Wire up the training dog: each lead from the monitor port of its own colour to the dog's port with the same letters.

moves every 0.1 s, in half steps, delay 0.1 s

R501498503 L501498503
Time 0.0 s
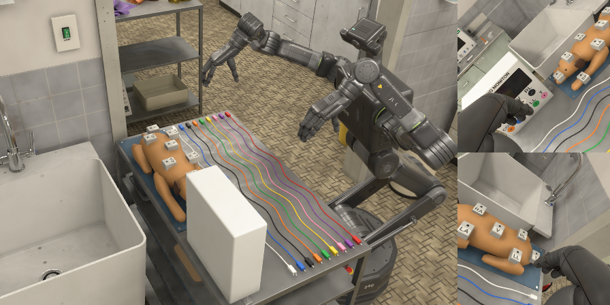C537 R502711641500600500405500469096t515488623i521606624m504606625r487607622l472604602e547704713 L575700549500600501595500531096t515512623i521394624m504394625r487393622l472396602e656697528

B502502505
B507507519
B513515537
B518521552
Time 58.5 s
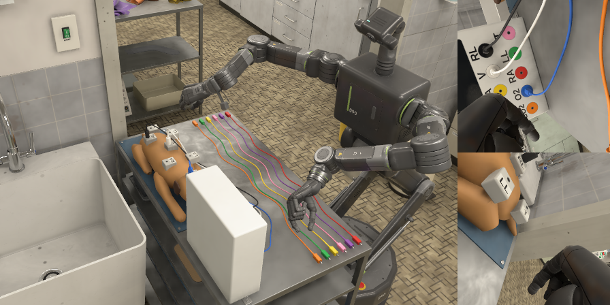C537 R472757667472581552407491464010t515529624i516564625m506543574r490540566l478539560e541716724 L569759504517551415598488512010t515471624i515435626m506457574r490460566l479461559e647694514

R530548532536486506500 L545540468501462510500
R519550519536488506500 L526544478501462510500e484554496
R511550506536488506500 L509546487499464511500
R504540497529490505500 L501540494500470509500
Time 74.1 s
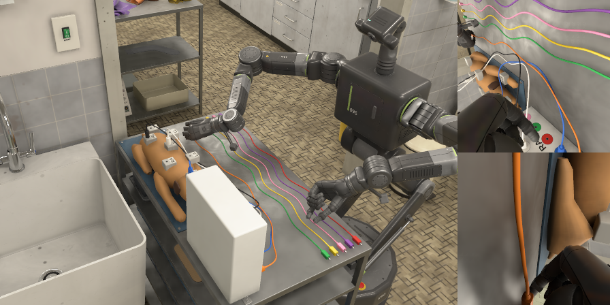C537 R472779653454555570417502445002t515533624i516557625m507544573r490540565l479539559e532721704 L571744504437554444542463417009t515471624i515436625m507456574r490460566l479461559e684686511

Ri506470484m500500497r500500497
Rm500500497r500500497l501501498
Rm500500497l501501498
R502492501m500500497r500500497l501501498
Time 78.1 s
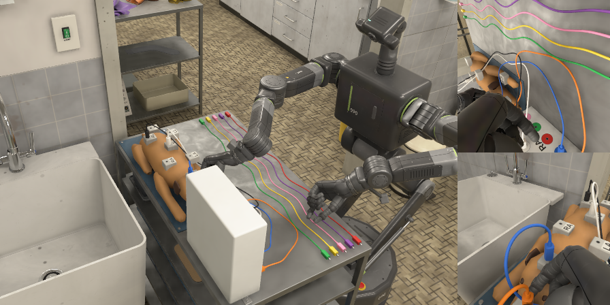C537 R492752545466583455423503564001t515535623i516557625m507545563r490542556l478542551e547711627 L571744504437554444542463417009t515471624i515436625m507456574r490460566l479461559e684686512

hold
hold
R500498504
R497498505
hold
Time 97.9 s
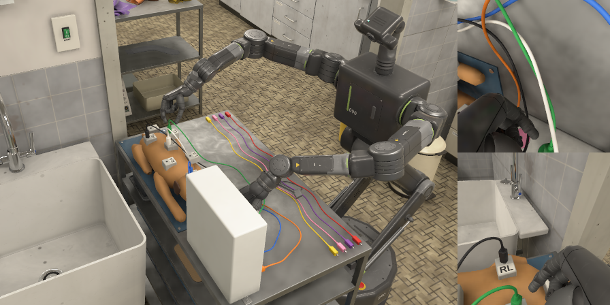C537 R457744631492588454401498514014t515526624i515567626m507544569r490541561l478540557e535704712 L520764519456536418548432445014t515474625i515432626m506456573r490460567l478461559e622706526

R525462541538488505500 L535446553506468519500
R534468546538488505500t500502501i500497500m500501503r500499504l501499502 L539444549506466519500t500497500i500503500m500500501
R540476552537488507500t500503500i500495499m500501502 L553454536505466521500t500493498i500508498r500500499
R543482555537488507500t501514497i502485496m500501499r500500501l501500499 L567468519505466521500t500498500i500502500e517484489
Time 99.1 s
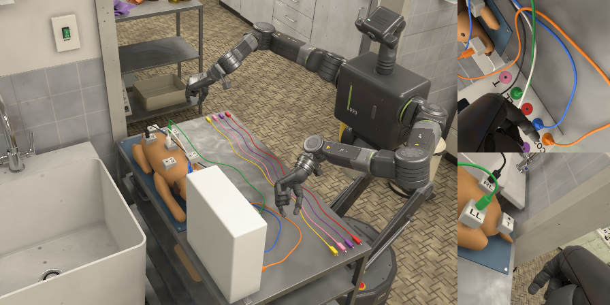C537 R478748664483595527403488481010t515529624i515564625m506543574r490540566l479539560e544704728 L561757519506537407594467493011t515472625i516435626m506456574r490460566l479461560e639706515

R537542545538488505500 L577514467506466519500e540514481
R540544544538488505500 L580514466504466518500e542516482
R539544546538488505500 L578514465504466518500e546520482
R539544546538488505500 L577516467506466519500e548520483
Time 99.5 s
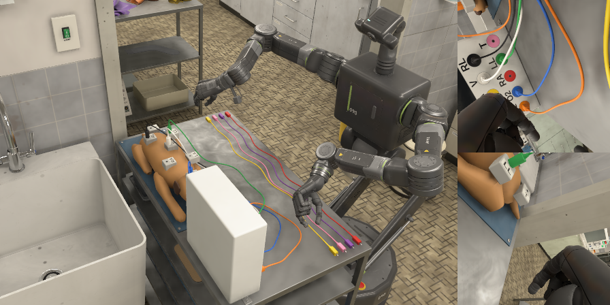C537 R485757675477583550405492470010t515529624i515564625m506543574r490540566l479539560e547708732 L577760512522542412597479514011t515472625i516435626m506456574r490460566l479461560e648710511

R532546538536488506500 L572518469506466519500e541520488
R526550528537488507500 L566524470506466519500
R515550515538488505500 L544536478504466518500
R507548504537488504500 L521544486504466518500
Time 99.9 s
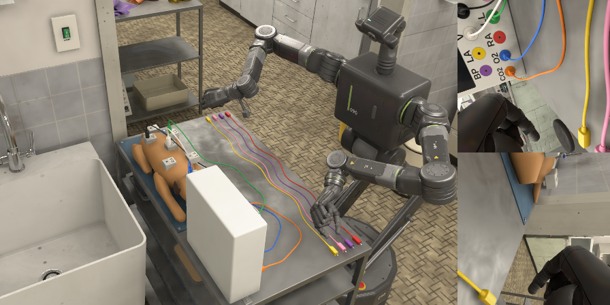C537 R490766681468567567408497460010t515529624i515564625m506543574r490540566l479539560e547710732 L590765507536550421593492536011t515472625i516435626m506456574r490460566l479461560e655715509

R502540496529490505500 L504542493503472515500
R500528496520492504500 L497530496503480511500
R501512498512496502500 L500514500502490505500
L502504501
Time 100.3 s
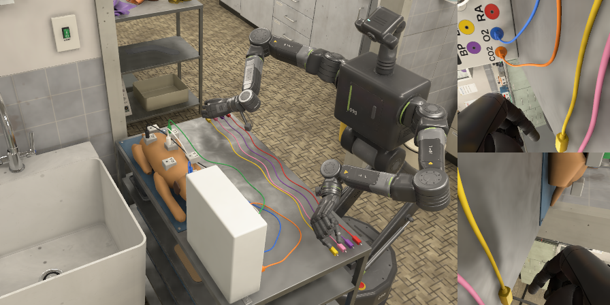C537 R490772681463554575411502455010t515529624i515564625m506543574r490540566l479539560e543711727 L591773506543554428586498550011t515472625i516435626m506456574r490460566l479461560e652720510

R504498500
L503498499
hold
hold
R501502498e497496496 L501504498
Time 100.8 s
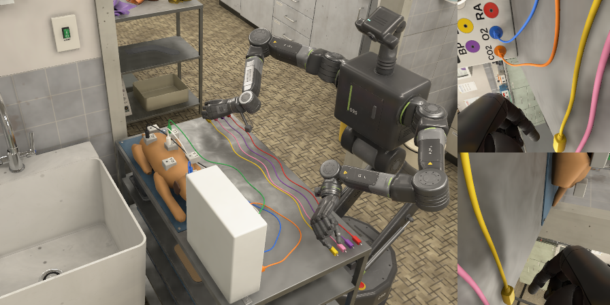C537 R490772681463554576411502455010t515529624i515564625m506543574r490540566l479539560e543711726 L591773506543554428587498550011t515472625i516435626m506456574r490460566l479461560e652720510

R498510499e495496493 L499512497
R498518499e492498489 L499520497
R500522500 L499524497500502500500
R501520498497500501500 L501522498
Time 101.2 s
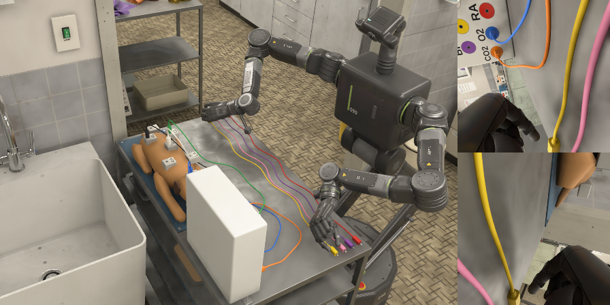C537 R489776681463554576411502455010t515529624i515564625m506543574r490540566l479539560e541711724 L590776506543554428587498550011t515472625i516435626m506456574r490460566l479461560e652722510

R501516498t500503500i500497500 L503518499501502503500t500497500i500504500
R503512499t500505500i500495500 L502512501t500495500i500506500
R503506499t500505500 L500506500t500495500i500506500
Rt500505500i500495500 L500502500t500495500i501507500
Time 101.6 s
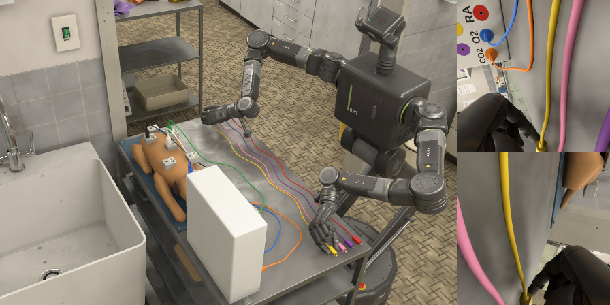C537 R489779681463555575411502455004t515533624i515561626m506543574r490540566l479539560e541712723 L590779506542555428587498549005t515468625i516440626m506456574r490460566l479461560e652724510

R500498500t501500500i500495500 L503500499t500499500i501507500
Rt501506498i501494498 Lt501493498i501508497
Rt502519493i503483493m500500497r500500498l500500498 Lt502480492i503519491m500500497r500499498l500500498
Rt504531486i506473486r500500497l501500497 Lt504468486i506529484r500500497l501500497
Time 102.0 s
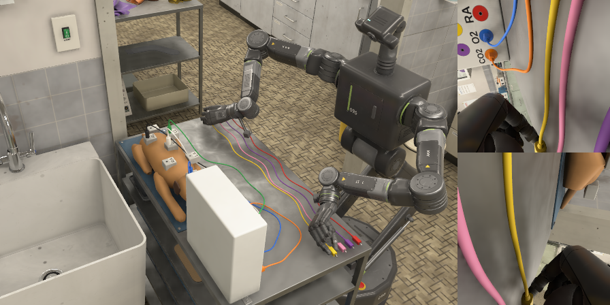C537 R489779681463555575411502455002t515534624i516558625m506544574r490540566l479539559e541712723 L590780506542555428587498549002t515467624i516443626m506456574r490460565l479461559e652724510

Rt504533484i506470484m500500497 Lt505466484i507531483m500500497
Rt504532485m500500497r500500497l501501497 Lm500500497r500500497l501499497
Ri506470484m500500497r500500497 Lm500500497r500500497
Rm500500497l500500498 Lm500500497l500500498
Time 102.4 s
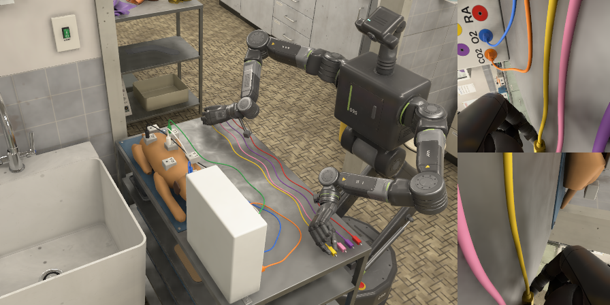C537 R489779681463555575411502455000t514535624i516558625m506544570r490540562l479540555e541712723 L590780506542555428587498549001t515465624i516443625m506456570r490460561l479460555e652724510

R503490499m500500497r500500497l500500498 L503492499i507532483m500500497r500500497l500500498
R503478499 L503484499e498486499
R503460499496500500500m500500497r500501497l500501498 L502470501499504497500m500500497r500499497l500499498
R502442496489504499500 L502456501498510495500
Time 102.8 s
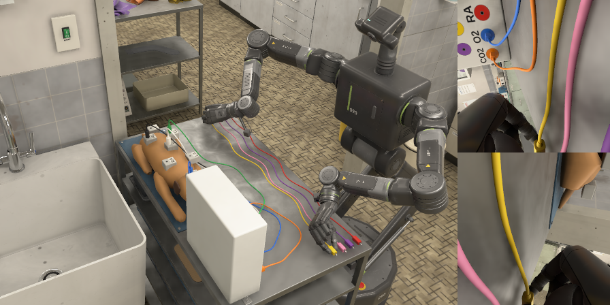C537 R489776681463556574411501455000t514535624i516558625m507544567r490540559l479540553e542711725 L590777506541554427588498548001t515465624i516443626m506456567r491460559l479460553e652721510

R499432481481506497500t506531486m500500497l500501498 L494448503498518492500m500500497l500499498
R495430459471510495500r499501499 L481446506497526489500m500500497r499499499
R492434439464512494500t508528488i505473486m500501498 L464450508496532486500
R489438428463514493500t507520492i503480491m500501498r500501499l500501499 L450456509497534485500
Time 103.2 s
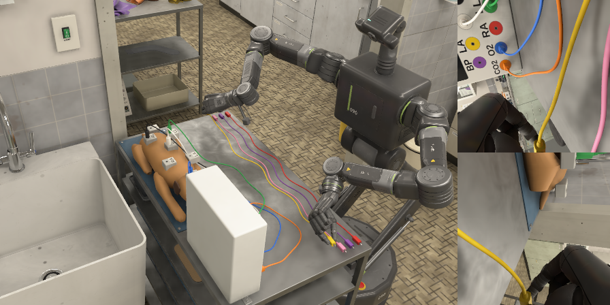C537 R488763673469570565408496461000t512536623i516557625m507544564r490541557l478541551e543708726 L586767506532550420594492533001t515465624i516443626m507456563r490458557l478459551e654715509

R488440423463514493500t506513496i502487495r500501498 L440462513497534485500m500499499r500499499l500499499e478468506
R488442423463512493500r500501499 L436464513496534486500e478466506
R489442424463512493500r500501499 L436464513496536486500
R493442425463512493500t502515495 L439464512496534486500
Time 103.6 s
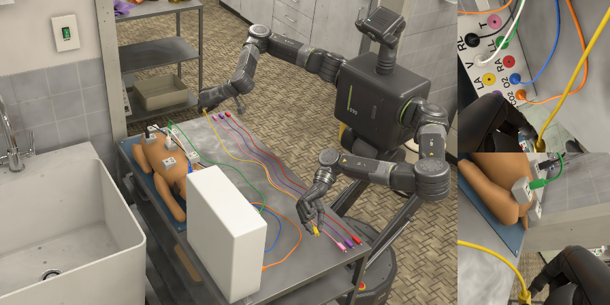C537 R485753657479586547405492471002t516535624i516558625m507545562r490542556l478542551e538703718 L572759509517545412598482510001t515465624i516443626m507455562r490458556l478458551e649709511

R493442425462514495500 L440462513496534486500
R491442424462514495500 L440462510496534486500
R489446424463512493500e487478461 L440464510496534486500
R489448424463512493500e487476457 L438462509496534486500
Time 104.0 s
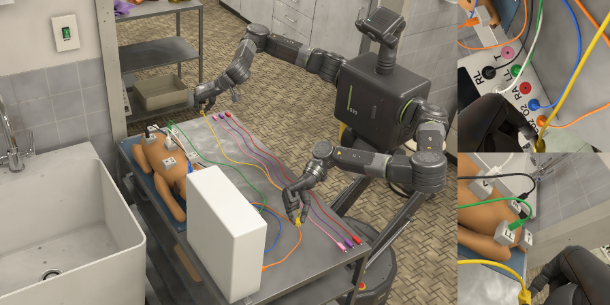C537 R483742641486596524402490483002t516535624i516558625m507545562r490543555l478542551e535698710 L558752511500542409595472487001t515465624i516443626m507455562r490458556l478458551e645704512

R489454421462512495500 L439464508496534486500
R491460417462514495500 L438468505496536486500
R491474416463512493500t501517494i502485494 L443480496497534485500
R489480412463512493500t501515495i502486495 L447488485497534485500
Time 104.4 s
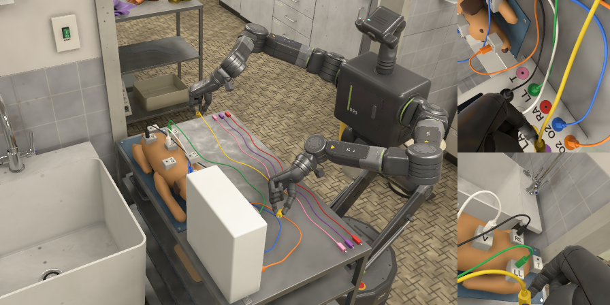C537 R481735623492600499401492494002t516535624i516558625m507545562r490543555l478542551e533696701 L544746512482540410586462466001t515465624i516443626m507455562r490458556l478458551e642699515

R489488412463512496500t501517494i502485494 L455500473497534485500e495488504
R491494413462514495500t502515495i503487495 L464508466496536486500
R493508421462514495500t502518493i503483493 L470512463496536486500
R495522434462512495500t502516494i503485494 L477516462496534486500
